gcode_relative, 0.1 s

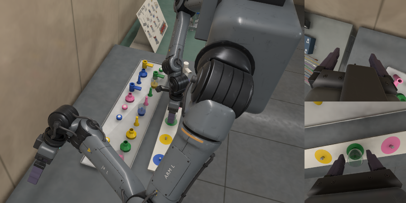R 157 -239 56, 0 0 -100, 1 -100 0, 66. L 502 298 222, 33 35 -88, 16 -94 -31, 94. Base. Camera 100 701 1010, 12 -72 -68, -96 -25 9

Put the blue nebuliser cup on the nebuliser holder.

T1 G91 G1 X13.5 Y-0.2 Z6.1 A0.0 B0.1 C-0.4 S65.9
